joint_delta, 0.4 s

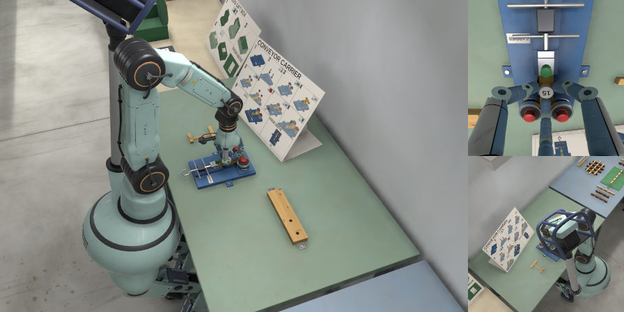R joints -13 -10 138 -4 42 -45, 254 61 50, 0 0 -100, 50 87 0, 26, tips 0 -21 146, 19 11 146, -18 10 146. Torso joints 176. Base. Camera -61 -903 1105, 23 66 -72, 94 -33 0

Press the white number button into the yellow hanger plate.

R497459489500541501526t500489501i510506500m487507501
